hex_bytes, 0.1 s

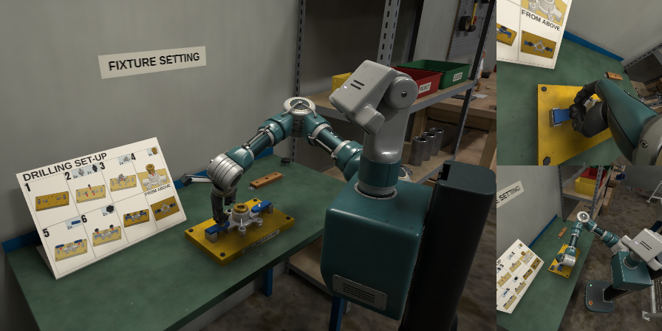R -88 581 905, -1 100 -1, -13 0 99, 35, tips 9 22 123, 24 70 125, 8 75 125, -10 43 56, -22 42 51. Base. Camera 678, 0 42 91, 100 0 0

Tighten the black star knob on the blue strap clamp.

8008008008008008009FE7F87E88018028108007FF811801800800800800800800800800800
